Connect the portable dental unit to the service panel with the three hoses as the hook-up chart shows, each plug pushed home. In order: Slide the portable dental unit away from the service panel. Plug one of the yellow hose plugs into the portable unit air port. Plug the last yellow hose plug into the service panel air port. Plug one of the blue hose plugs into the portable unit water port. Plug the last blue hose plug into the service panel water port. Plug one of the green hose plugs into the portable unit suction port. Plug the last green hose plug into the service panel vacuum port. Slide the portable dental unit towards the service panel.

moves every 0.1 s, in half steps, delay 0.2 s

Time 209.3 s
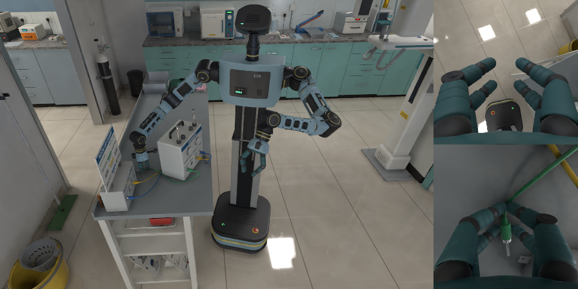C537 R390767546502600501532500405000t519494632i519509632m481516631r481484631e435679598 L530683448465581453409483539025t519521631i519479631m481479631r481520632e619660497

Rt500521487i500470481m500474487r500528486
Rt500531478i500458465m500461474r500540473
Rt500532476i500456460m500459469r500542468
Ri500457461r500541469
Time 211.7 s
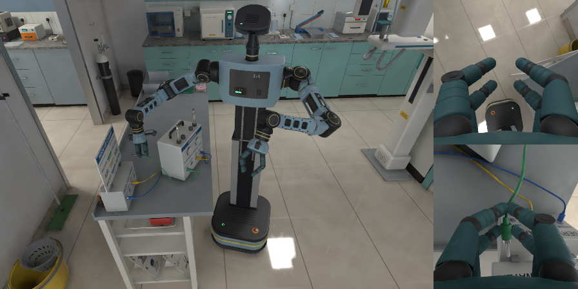C537 R401726525506599489517488402000t519497631i519506632m481514630r481488630e428669600 L530683447465581453409483539025t519521631i519479631m481479631r481520632e619660497

R526602472509516484500
R505612498513518479500
R490608513513520477500
R484586519511518478500
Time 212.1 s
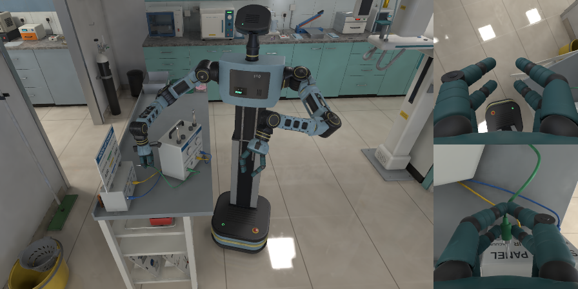C537 R408739517511599494508493401000t519497631i519506632m481514630r481488630e430675590 L530683447465581453409483539025t519521631i519479631m481479631r481520632e619660497

R484560517508514486500
R491532512
hold
R500504504500500500500
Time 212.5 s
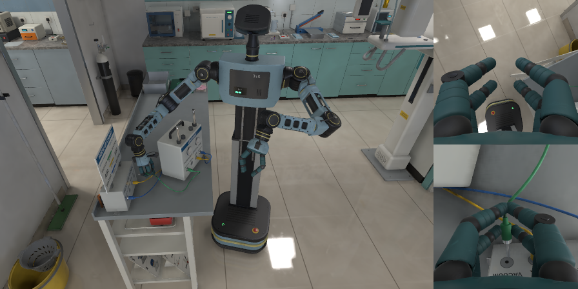C537 R405753519523597499498499400000t519497631i519506632m481514630r481488630e432678582 L530683447465581453409483539025t519521631i519479631m481479631r481520632e619660497

R503500503
hold
hold
hold
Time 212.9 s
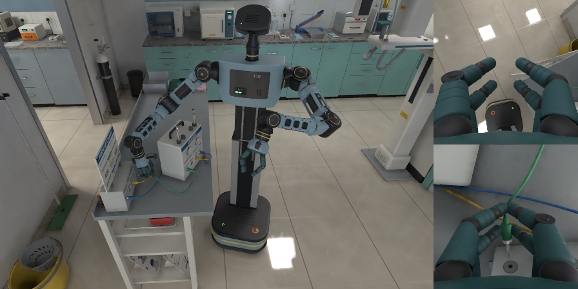C537 R405754520523597499498500400000t519497631i519506632m481514630r481488630e432678582 L530683448465581453409483539025t519521631i519479631m481479631r481520632e619660497

hold
hold
hold
hold
R502498501
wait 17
R497496501
R491494501501500498500
R485494500
R483496500
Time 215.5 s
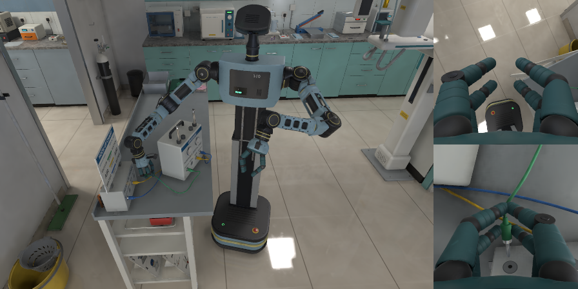C537 R405754519523597499498500400000t519497631i519506632m481514630r481488630e432678582 L530683447465581453409483539025t519521631i519479631m481479631r481520632e619660497

R483496500
R485496500
R484496502
R486498503500500500500
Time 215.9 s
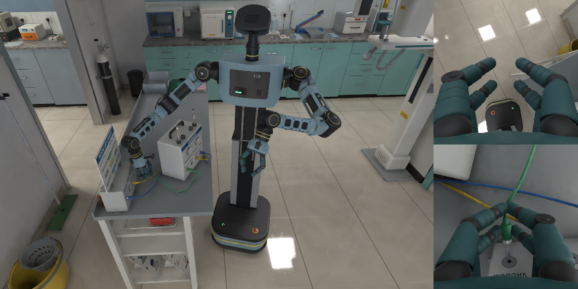C537 R401753519524597500498500400000t519497631i519506632m481514630r481488630e432677578 L530683447465581453409483539025t519521631i519479631m481479631r481520632e619660497

R488498502
R491498501
hold
hold
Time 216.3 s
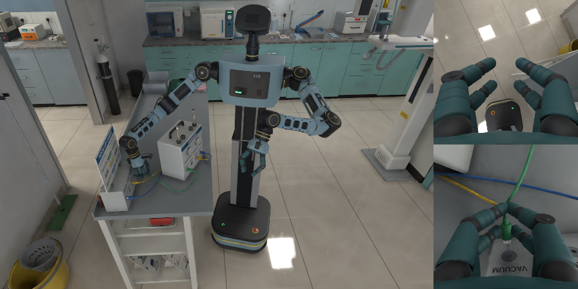C537 R399753519524597500498500400000t519497631i519506632m481514630r481488630e431676576 L530683447465581453409483539025t519521631i519479631m481479631r481520632e619660497

hold
hold
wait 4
R501496503500498504500
R499496504499498508500
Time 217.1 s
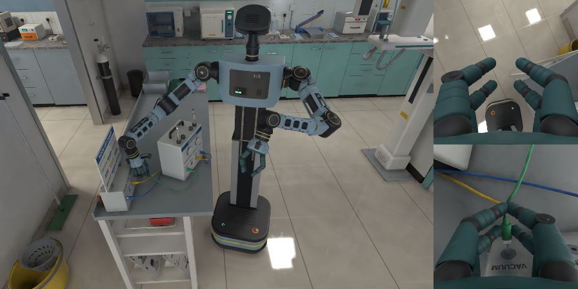C537 R398753519524597500498500400000t519497631i519506632m481514630r481488630e431676576 L530683447465581453409483539025t519521631i519479631m481479631r481520632e619660497

R497496503499498513500
R497498503498500514500
R495500502500502517500
R495498502500502517500
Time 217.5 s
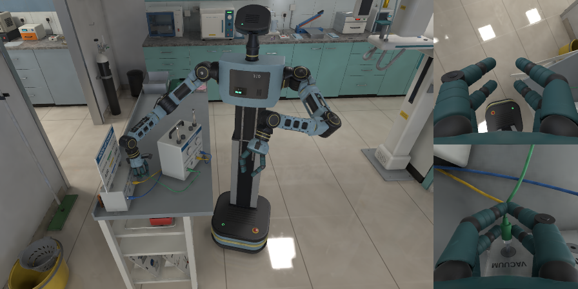C537 R397753519519598500499500400000t519497631i519506632m481514630r481488630e431677578 L530683447465581454409483539025t519521631i519479631m481479631r481520632e619660497

R495498502501500520500
R493498501501500520500
R493498501501500520500
R491498501500500517500r500540469
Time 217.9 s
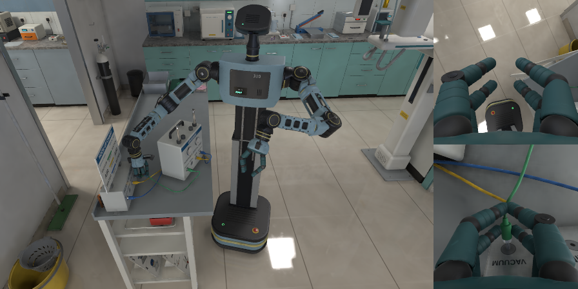C537 R397754519509600500498500400000t519497631i519506632m481514630r481488630e431677581 L530683447465581454409483539025t519521631i519479631m481479631r481520632e619660497

R493498501498500514500
R495498502499500513500
hold
hold
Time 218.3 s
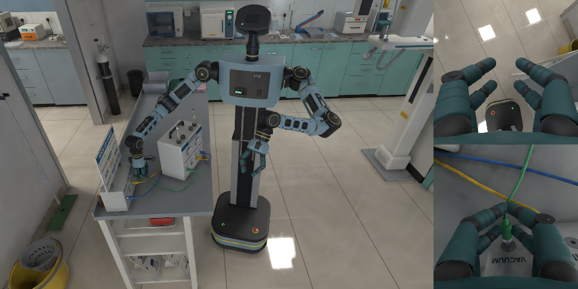C537 R396755519502600500499500400000t519497631i519506632m481514630r481488630e431677583 L530683447465581454409483539025t519521631i519479631m481479631r481520632e619660497

hold
hold
R493494501
R488494502
R487494501
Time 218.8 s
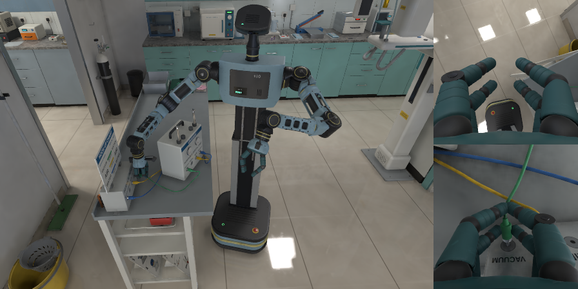C537 R396755519501600500499500400000t518497631i519506632m481514630r481488630e431677583 L530683447465581454409483539025t519521631i519479631m481479631r481520632e619660497

R482494501
R478494502
R474494500
R474496500
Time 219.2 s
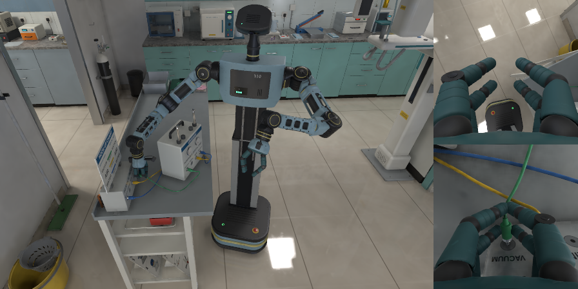C537 R395754519501600500499500400000t518497631i519506632m481514630r481488630e431677582 L531683447465581453409483539025t519521631i519479631m481479631r481520632e619660497

R473498502
R478498502
hold
R488496504
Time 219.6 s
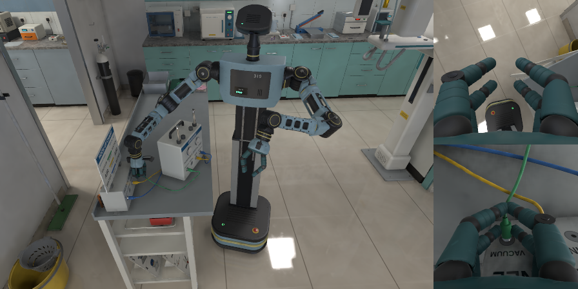C537 R392754518501600500499500400000t519498631i519506632m481513630r481488630e431677581 L531683447465581454409483539025t519521631i519479631m481479631r481520632e619660497

hold
hold
hold
R492496503
